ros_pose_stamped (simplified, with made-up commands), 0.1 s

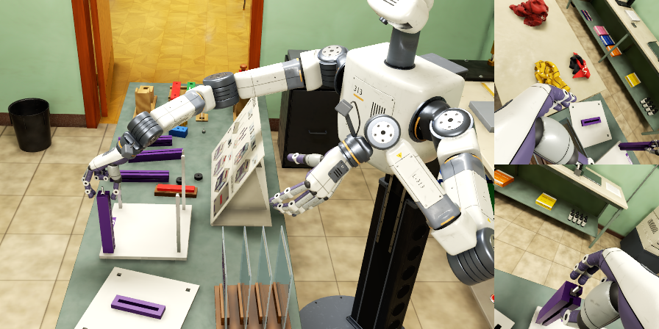R 776 -292 214, 15 12 -98, 79 -62 5, 44, tips 15 17 125, 24 76 126, 6 76 126, -10 40 66, -22 39 60. L 530 174 463, 37 -79 -49, -72 -57 39, 96, tips 15 12 123, 21 -106 124, 4 -106 125, -13 -107 122, -28 -104 102. Base. Camera 1145 944 1134, -47 -70 -54, -85 53 5
right_pose: {position: {x: 0.7763, y: -0.2916, z: 0.2139}, orientation: {x: -0.894, y: -0.438, z: -0.093, w: 0.019}}
right_gripper: {position: 0.0439}
right_thumb: {thumb_x: 0.0147, thumb_y: 0.0174, thumb_z: 0.1248}
right_index: {index_x: 0.0238, index_y: 0.0763, index_z: 0.1255}
right_middle: {middle_x: 0.0059, middle_y: 0.0765, middle_z: 0.1257}
right_ring: {ring_x: -0.0098, ring_y: 0.0402, ring_z: 0.0662}
right_little: {little_x: -0.0217, little_y: 0.0388, little_z: 0.0598}
left_pose: {position: {x: 0.5304, y: 0.1737, z: 0.4635}, orientation: {x: 0.815, y: -0.286, z: 0.352, w: 0.362}}
left_gripper: {position: 0.0960}
left_thumb: {thumb_x: 0.0150, thumb_y: 0.0120, thumb_z: 0.1231}
left_index: {index_x: 0.0211, index_y: -0.1056, index_z: 0.1242}
left_middle: {middle_x: 0.0040, middle_y: -0.1062, middle_z: 0.1253}
left_ring: {ring_x: -0.0126, ring_y: -0.1069, ring_z: 0.1215}
left_little: {little_x: -0.0282, little_y: -0.1044, little_z: 0.1022}
base: {forward: 0.0000, left: 0.0000, turn_left: 0.000}

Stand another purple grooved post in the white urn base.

right_pose: {position: {x: 0.7763, y: -0.2914, z: 0.2445}, orientation: {x: -0.894, y: -0.438, z: -0.093, w: 0.020}}
right_gripper: {position: 0.0437}
right_thumb: {thumb_x: 0.0146, thumb_y: 0.0170, thumb_z: 0.1248}
right_index: {index_x: 0.0238, index_y: 0.0767, index_z: 0.1253}
right_middle: {middle_x: 0.0058, middle_y: 0.0763, middle_z: 0.1256}
right_ring: {ring_x: -0.0098, ring_y: 0.0402, ring_z: 0.0664}
right_little: {little_x: -0.0215, little_y: 0.0388, little_z: 0.0598}
left_pose: {position: {x: 0.5301, y: 0.1738, z: 0.4636}, orientation: {x: 0.815, y: -0.286, z: 0.352, w: 0.362}}
base: {forward: 0.0001, left: 0.0001, turn_left: 0.000}
